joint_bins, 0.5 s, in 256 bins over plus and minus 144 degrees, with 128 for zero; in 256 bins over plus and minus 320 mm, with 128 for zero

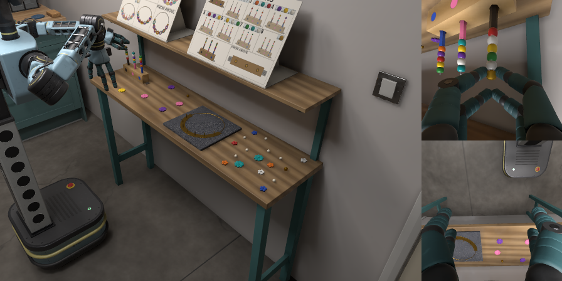R joints 64 111 -28 136 125 -108 -54, 250 -350 1072, 0 0 -100, 0 100 0, 112, tips 19 -66 131, 19 66 131, -19 66 131, -19 -66 131. L joints 72 56 -75 102 -125 35 119, 645 163 970, 77 -42 -49, 48 88 0, 8, tips 19 11 131, 19 -13 131, -19 -6 128, -19 7 128. Torso joints 633. Base. Camera -286 -1594 1706, 54 61 -58, 75 -66 1

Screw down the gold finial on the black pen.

128 128 128 128 128 128 128 255 128 128 128 128 128 128 128 128 128 128 128 128 129 128 127 127 132 127 124 62 128 135 129 128 121 129 128 122 129 128 134 129 128 128 128 128
